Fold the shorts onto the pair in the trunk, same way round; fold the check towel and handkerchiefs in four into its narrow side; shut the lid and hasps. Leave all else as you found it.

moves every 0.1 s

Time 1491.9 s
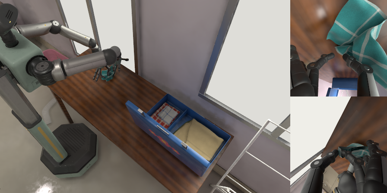C553 R441825587490584553495553415000t500492646i523578645m500508648r477577645e444719486 L414850569522591466582501557020t500520645i523397629m500482646r477402633e334740587

L501500501500501500500r500496496
R499499499500499500500
hold
hold
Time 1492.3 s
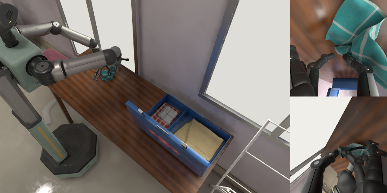C553 R441825587489584554497554416000t500492646i523578645m500508648r477577645e445719486 L414851569522591465583501556020t500520645i523397629m500482646r477402633e335741585

Lr500496496
Lr500494494
R498498500
hold
L497498500r500496496
R498499500
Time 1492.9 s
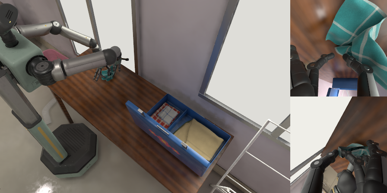C553 R441824587490584554497554416000t500492646i523578645m500508648r477577645e445719486 L414851569522591466583501556020t500520645i523397629m500482646r477401632e335741586

L498499500
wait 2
Lr500496496
hold
L499499499m500501500
